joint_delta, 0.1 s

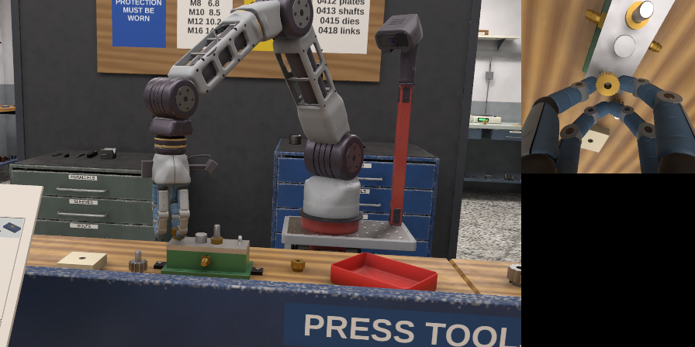R joints 35 31 95 0 54 -59, 778 -332 80, 0 -1 -100, 91 42 0, 21, tips 18 -18 146, 18 19 146, -18 5 146, -18 -4 146. Torso joints 356. Camera 1750 -81 363, -98 -8 -17, -9 100 3

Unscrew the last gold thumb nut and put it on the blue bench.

R498500495503506385485t500521491i500469485m500468480r500532479
